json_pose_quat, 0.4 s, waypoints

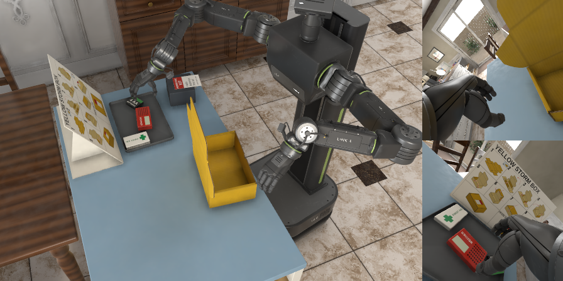R 592 -303 945, 6 -1 -100, 97 -23 6, 67, tips 12 0 104, 17 79 106, 3 79 105, -11 80 102, -22 77 91. L 487 332 1013, 11 0 -99, -99 -9 -11, 36, tips 12 -15 105, 18 -64 105, 3 -63 105, -10 -64 102, -23 -66 92. Base. Camera 1040 877 2046, -36 -56 -74, -84 55 -1
{"right": {"position": [0.592, -0.303, 0.945], "rotation": [0.021, 0.785, 0.618, 0.019], "gripper": 0.067, "thumb": [0.012, 0.000, 0.104], "index": [0.017, 0.079, 0.106], "middle": [0.003, 0.079, 0.105], "ring": [-0.011, 0.080, 0.102], "little": [-0.022, 0.077, 0.091]}, "left": {"position": [0.487, 0.332, 1.013], "rotation": [0.037, -0.736, 0.675, -0.038], "gripper": 0.036, "thumb": [0.012, -0.015, 0.105], "index": [0.018, -0.064, 0.105], "middle": [0.003, -0.063, 0.105], "ring": [-0.010, -0.064, 0.102], "little": [-0.023, -0.066, 0.092]}, "base": [0.000, 0.000, 0.000]}

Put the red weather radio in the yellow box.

{"right": {"position": [0.615, -0.297, 0.897], "rotation": [0.027, 0.826, 0.563, 0.022], "index": [0.017, 0.079, 0.105], "little": [-0.023, 0.080, 0.089]}}
